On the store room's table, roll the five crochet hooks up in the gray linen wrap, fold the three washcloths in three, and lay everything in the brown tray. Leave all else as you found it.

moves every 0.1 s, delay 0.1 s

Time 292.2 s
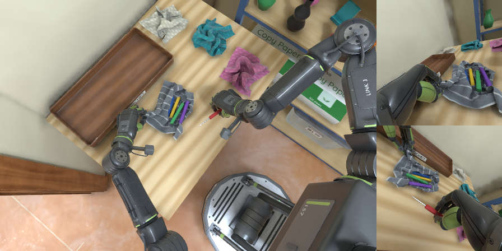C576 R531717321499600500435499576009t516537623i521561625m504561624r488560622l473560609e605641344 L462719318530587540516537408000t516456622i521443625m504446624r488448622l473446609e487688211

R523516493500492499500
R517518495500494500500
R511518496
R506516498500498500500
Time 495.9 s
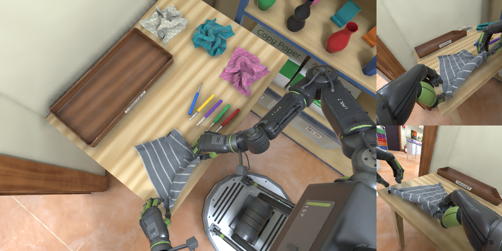C576 R511721281468591472409479536000t516543622i521556625m504554624r488551622l472553609e607686336 L481721241517591538561521424024t515472624i521434625m504434625r487433622l472431609e491673127

R493485502 L498493496
R492483502500499502500 L497492496501500499500t501502500i500499500m500499500r500499500l500499500
R491480503500499502500 L497491496501501499500i500499500
R490478503501499502500 L496490495502501499500i500499500m500498500r500499500l500498500
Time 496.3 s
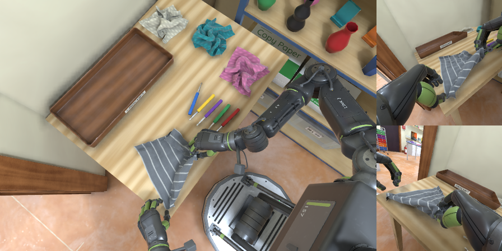C576 R508716282467590472409478535000t516543622i521556625m504554624r488551622l472553609e605684337 L480718239518590539561521424025t515473624i521433625m504433625r487432622l472431609e491671126

R488476503501498502500 L496489495502501498500
R487475503501498502500 L496489496502500497500t500501500i500498500r500498500
R486473502501498502500e486484503 L496488496502500497500r500499500
R486472501500498502500e485482503 L496487497502500497500t500502500m500499500r500499500l500499500
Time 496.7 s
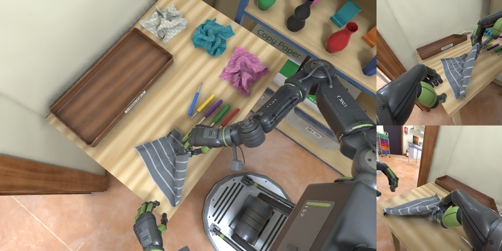C576 R502705283465590473409474532000t516543622i521556625m504554624r488551622l472553609e598678339 L478714237522588542561521424029t515475624i521431625m504431625r487431622l472429609e492665123

R486471501500498502500e486485502 L495486498502500496500r500499500
R486470501501498502500e485486501 L494486499502500496500i500499500m500499500l500498500
R485469501501498503500e485485500 L493485499502500496500m500499500r500499500
R486468501501498503500 L493486500502500495500t500501500m500499500r500499500
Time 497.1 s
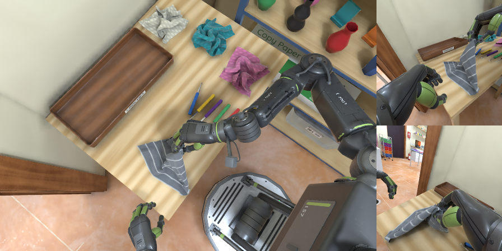C576 R495693284464589473409472529000t516543622i521556625m504554624r488551622l472553609e592671339 L475708237527585544562520424031t515476624i521430625m504430625r487430622l472427609e492662122

R488467502500498502500 L493487501502500495500
R491467503500498502500 L492487502502500495500t500502500i500499500m500499500r500499500l500499500
R492467502501499502500 L492487502502500494500
R492466502501499503500 L491488503502499494500m500499500r500499500
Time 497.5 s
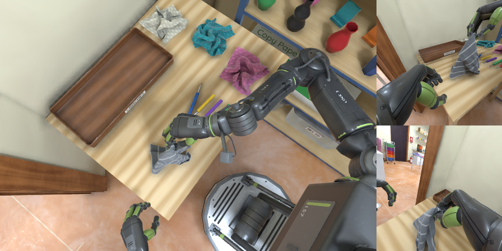C576 R489680284462588472409469526000t516543622i521556625m504554624r488551622l472553609e587664339 L471703237534582547564517425033t515477624i521429625m504429625r487429622l472426609e492662123

R493467502 L491489503502499495500
R494469503500499502500 L492489504502500495500
R496470502500499502500e493482499 L493490505501500495500
R496471502500499502500e494482499 L493490505501499495500i500499500l500499500
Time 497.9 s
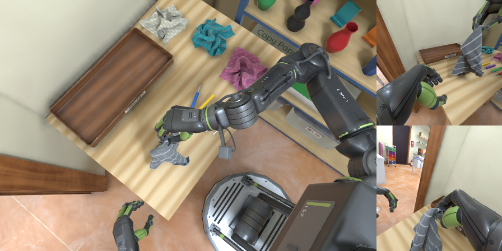C576 R486668285460587472409466525000t516543622i521556625m504554624r488551622l472553609e584660339 L468699238539578549565514426035t515478624i521429625m504428625r487428622l472426609e490663124

R497472502501499502500 L493491504502499495500
R498473502 L493491504502499495500
R498477502500500501500 L494493504501499495500
R499479501500500502500 L496493504501500496500
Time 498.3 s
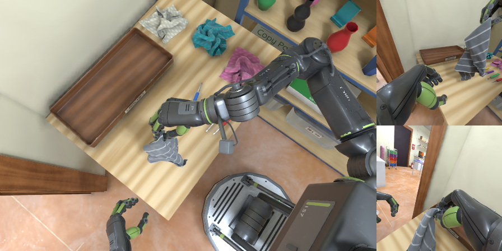C576 R484656286458587472410464523000t516543622i521556625m504554624r488551622l472553609e582653339 L465695240545573551567510427035t515478624i521428625m504428625r487428622l472425609e489665127

R500482501 L497494503501500497500
R501485501 L497496503500500498500
R501491501 L499497502
hold
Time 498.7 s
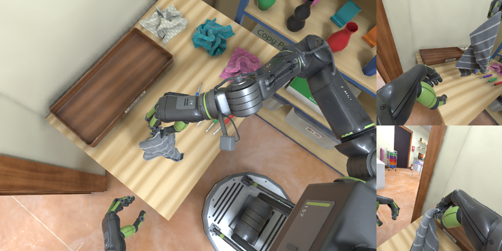C576 R483648286457586472410463523000t516543622i521556625m504554624r488551622l472553609e580649338 L462693242549570552568507427035t515478624i521428625m504428625r487428622l472425609e487667130

hold
hold
hold
R502499500
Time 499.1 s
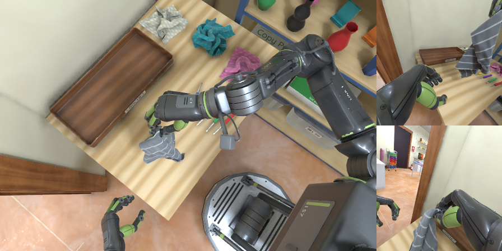C576 R483648287457586472410463523000t516543622i521556625m504554624r488551622l472553609e580649338 L462693242548571552568507427035t515478624i521428625m504428625r487428622l472425609e487667129

R502499501
hold
hold
hold
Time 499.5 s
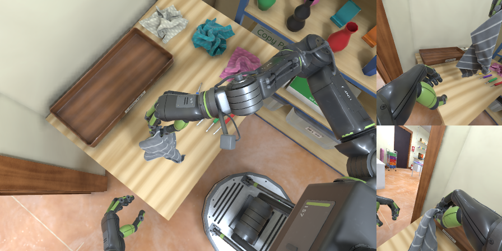C576 R483648287457586472410463523000t516543622i521556625m504554624r488551622l472553609e581649338 L462693242548571552568507427035t515478624i521428625m504428625r487428622l472425609e487667129

hold
hold
hold
hold
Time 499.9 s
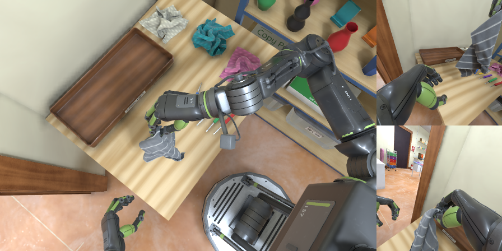C576 R483648287457586472410463523000t516543622i521556625m504554624r488551622l472553609e581649338 L462693242548571552568507427035t515478624i521428625m504428625r487428622l472425609e487667129

hold
hold
hold
hold
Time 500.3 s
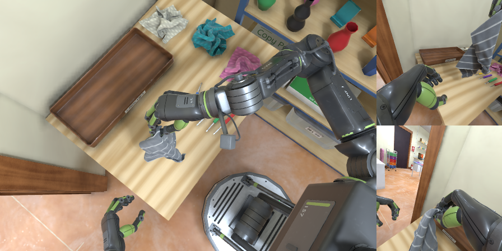C576 R483648287457586472410463523000t516543622i521556625m504554624r488551622l472553609e581649338 L462693242548571552568507427035t515478624i521428625m504428625r487428622l472425609e487667129

hold
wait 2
R502499500
hold
hold
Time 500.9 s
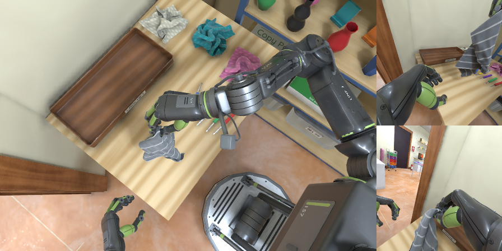C576 R483648287457586472410463523000t516543622i521556625m504554624r488551622l472553609e581649338 L462693242548571552568507427035t515478624i521428625m504428625r487428622l472425609e487667129

hold
hold
hold
hold
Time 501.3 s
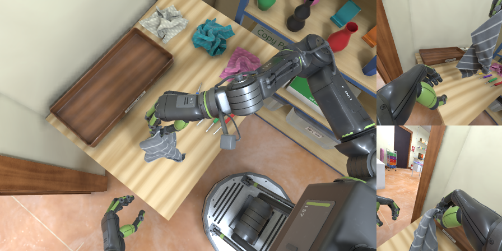C576 R483648287457586472410463523000t516543622i521556625m504554624r488551622l472553609e581649338 L462693242548571552568507427035t515478624i521428625m504428625r487428622l472425609e487667129

hold
hold
hold
hold
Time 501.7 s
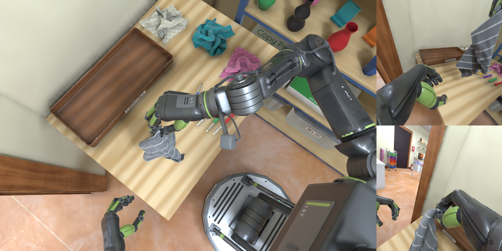C576 R483648287457586472410463523000t516543622i521556625m504554624r488551622l472553609e581649338 L462693242548571552568507427035t515478624i521428625m504428625r487428622l472425609e487667129

hold
hold
hold
hold
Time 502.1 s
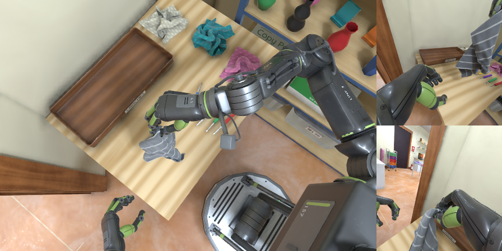C576 R483648287457586472410463523000t516543622i521556625m504554624r488551622l472553609e581649338 L462693242548571552568507427035t515478624i521428625m504428625r487428622l472425609e487667129

hold
hold
hold
hold
hold
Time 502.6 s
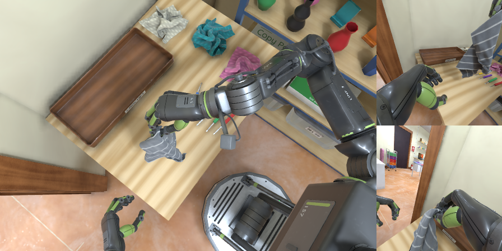C576 R483648287457586472410463523000t516543622i521556625m504554624r488551622l472553609e581649338 L462693242548571552568507427035t515478624i521428625m504428625r487428622l472425609e487667129

hold
hold
hold
hold
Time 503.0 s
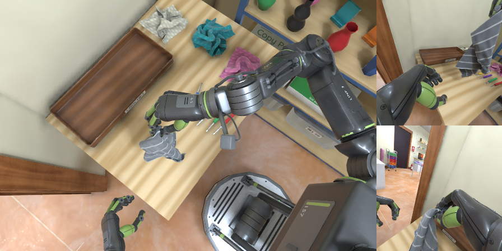C576 R483648287457586472410463523000t516543622i521556625m504554624r488551622l472553609e581649338 L462693242548571552568507427035t515478624i521428625m504428625r487428622l472425609e487667129

hold
hold
hold
hold
hold
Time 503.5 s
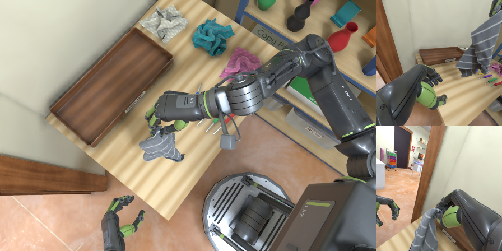C576 R483648287457586472410463523000t516543622i521556625m504554624r488551622l472553609e581649338 L462693242548571552568507427035t515478624i521428625m504428625r487428622l472425609e487667129

hold
hold
hold
hold
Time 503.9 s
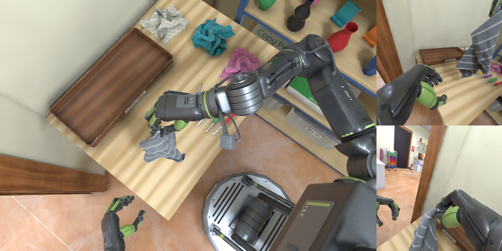C576 R483648287457586472410463523000t516543622i521556625m504554624r488551622l472553609e581649338 L462693242548571552568507427035t515478624i521428625m504428625r487428622l472425609e487667129

hold
R502499501500497500500
R501499501500494500500
R501499502500491500500
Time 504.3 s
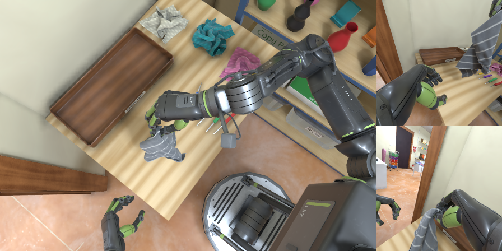C576 R483648287458586471409463520000t516543622i521556625m504554624r488551622l472553609e581649338 L462693242548571552568507427035t515478624i521428625m504428625r487428622l472425609e487667129

R501498502500490501500
R501498503500489501500
R501499502500488500500
R501500502500487500500
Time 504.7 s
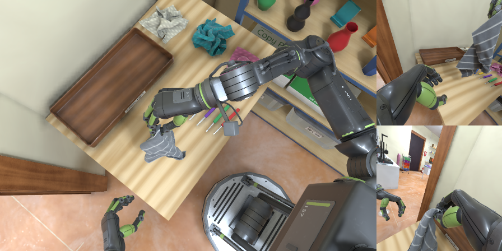C576 R483648287463586465408462507000t515543622i521556625m504554624r488551622l472553609e582651338 L462693242548571552568507427035t515478624i521428625m504428625r487428622l472425609e487667129

R501499502500486500500
R500499503500485500500
R500499503500485500500
R500499502500484500500
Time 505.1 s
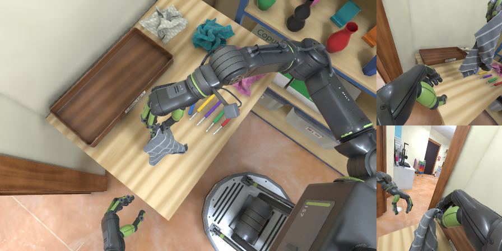C576 R483648288471586458408463487000t515544622i521556625m504554624r488551622l472553609e580653338 L462693242548571552568507427035t515478624i521428625m504428625r487428622l472425609e487667129

R500499502500484500500
R500500502500483500500
R500499502500483500500e484500491
R500499502500483500500 Le499499501
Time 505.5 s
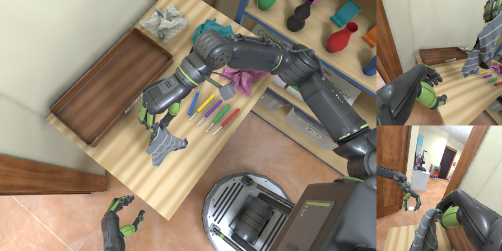C576 R482648288482586452414463465000t515544622i521555625m504554624r488551622l472553609e575655335 L462693242548571552568507427035t515478624i521428625m504428625r487428622l472425609e487666129

R501498502500483500500
R500498502500483501500 L501498500
R500500502500483501500
R500499501500483500500
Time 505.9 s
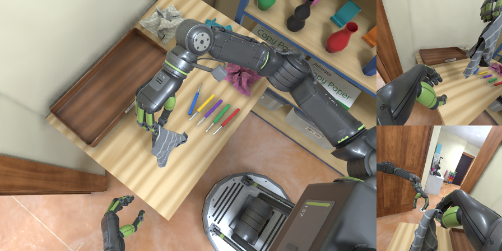C576 R482648289494586449426462445000t515544622i522555625m504554624r488551622l472553609e567654330 L462693242548571552568507427035t515478624i521428625m504428625r487428622l472425609e487666129

R500499501501484500500
R500499501501485500500
R501499501500486500500
R501499501500487500500
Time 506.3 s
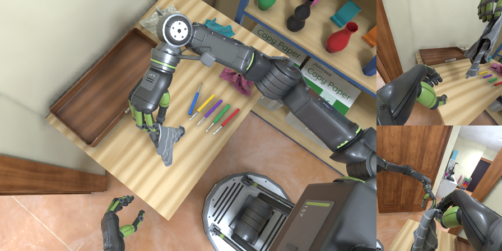C576 R482648290507586449441462429000t515544622i522555625m504554624r488551622l472553609e558649323 L462693242548571552568507427035t515478624i521428625m504428625r487428622l472425609e487666129

R501499501500488500500
R501499501501490500500
R501499500501493500500
R501499500501495500500
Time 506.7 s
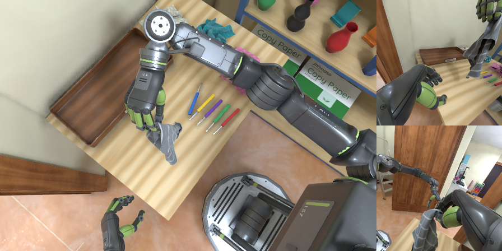C576 R482648290515586451453462420000t515544622i522555625m504554624r488551622l472553609e550641313 L462693242548571552568507427035t515478624i521428625m504428625r487428622l472425609e487666129

R504500499500496500500e482469461
R505499498500497500500e488477469
R505500497e495492488
hold
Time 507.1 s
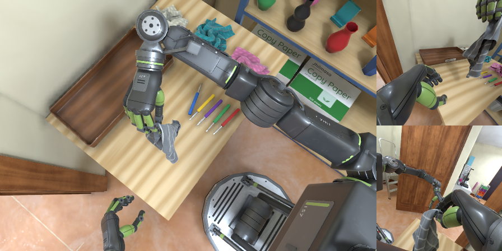C576 R482648290517586452457462418000t515544622i522556625m504554624r488551622l472553609e544631300 L462693241548570552568507427035t515478624i521428625m504428625r487428622l472425609e487666129

hold
hold
hold
hold
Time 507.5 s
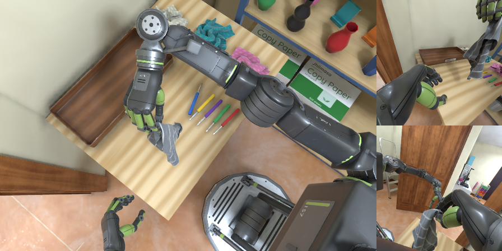C576 R482648290517586452457462418000t515544622i522556625m504554624r488551622l472553609e544631300 L462693242548571552568507427035t515478624i521428625m504428625r487428622l472425609e487666129

hold
hold
hold
hold
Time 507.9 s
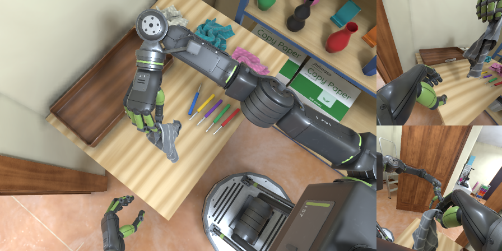C576 R482648290517586452457462418000t515544622i522556625m504554624r488551622l472553609e544631299 L462693242548571552568507427035t515478624i521428625m504428625r487428622l472425609e487666129

R503499499
hold
hold
hold
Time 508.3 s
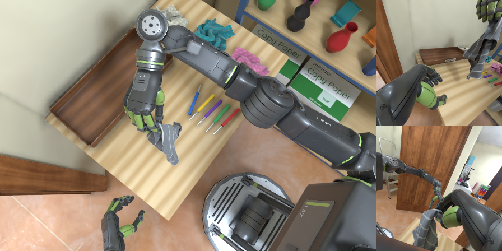C576 R482648290517586452457462418000t515544622i522556625m504554624r488551622l472553609e544630299 L462693242548571552568507427035t515478624i521428625m504428625r487428622l472425609e487666129

hold
hold
hold
hold
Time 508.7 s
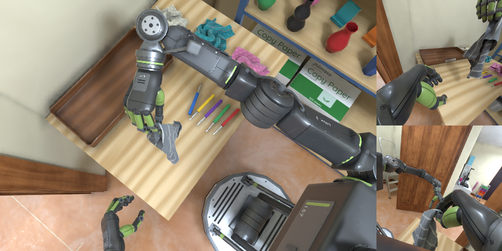C576 R482648290517586452457462418000t515544622i522556625m504554624r488551622l472553609e544630299 L462693242548571552568507427035t515478624i521428625m504428625r487428622l472425609e487666129

hold
hold
hold
hold
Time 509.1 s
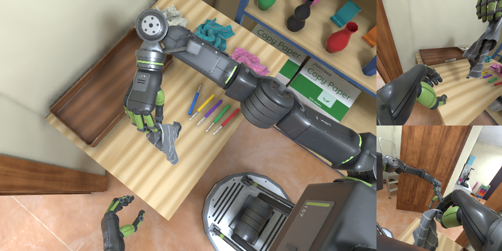C576 R482648290517586452457462418000t515544622i522556625m504554624r488551622l472553609e544631299 L462693242548571552568507427035t515478624i521428625m504428625r487428622l472425609e487666129

hold
hold
hold
hold
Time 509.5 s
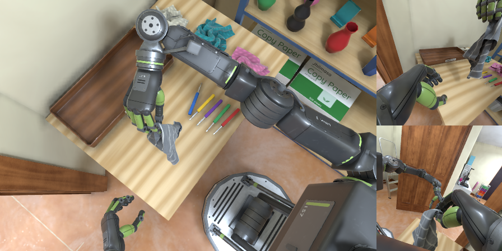C576 R482648290517586452457462418000t515544622i522556625m504554624r488551622l472553609e544631299 L462693242548571552568507427035t515478624i521428625m504428625r487428622l472425609e487666129

hold
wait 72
R502496500500501500500e508516522 L504500504501498499500
R505494499500502500500e516529540 L506501508501497498500t500501500m500499500r500499500
R509492499500503501500e518525538 L509502512502496498500
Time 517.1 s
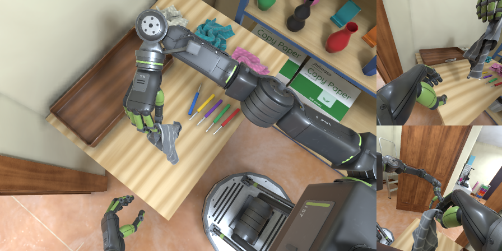C576 R482647289518586452457463418000t515544622i522556625m504554624r488551622l472553609e545633302 L462693242548570553568507428035t515478624i521428625m504428625r487428622l472425609e487666129

R509490497500504500500e513515522 L511501515503495498500
R508487496499504500500e510507514 L513502515503494497500
R507487495499504500500e509505511 L513503516503493496500i500499500l500499500
R507487496500505500500 L513504518503493496500
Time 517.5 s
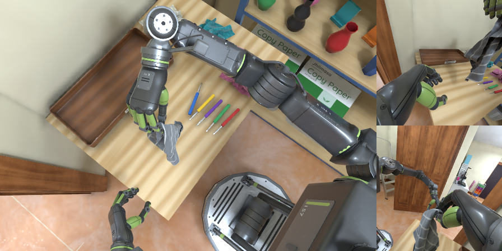C576 R484644289515586451453463420000t515544622i522556625m504554624r488551622l472553609e552640314 L466694248547566558574507433036t515479624i521428625m504427625r487427622l472425609e486668131

R507487497500505500500 L513504519503493496500
R507487498499504501500 L513503518503493496500
R507488498499504501500 L513502516503494497500m500499500r500499500
R506490498500503500500 L511501513502495498500
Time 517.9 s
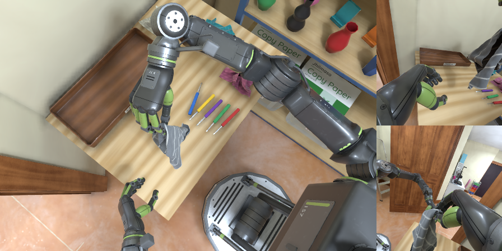C576 R487638287511586450447462424000t515544622i522556625m504554624r488551622l472553609e556642320 L472696257544560567581505442037t515479624i521427625m504427625r487427622l472424609e485673136

R505492498500503500500 L509501510502496498500
R503495498 L505501506
L503500503
R502499500 L501499501500499500500
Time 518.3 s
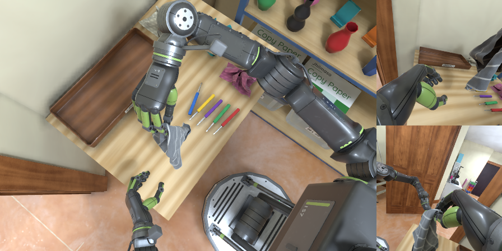C576 R488635286509586450445462426000t515544622i522556625m504554624r488551622l472553609e557642321 L475697261543557570584504445037t515479624i521427625m504426625r487426622l472424609e485676137

hold
hold
hold
hold
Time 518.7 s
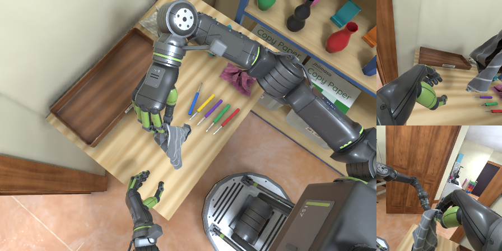C576 R488635286509586450445462426000t515544622i522556625m504554624r488551622l472553609e557642321 L474697261542557570584504446037t515479624i521427625m504426625r487426622l472424609e485677138

R501499501
hold
R501499501
hold
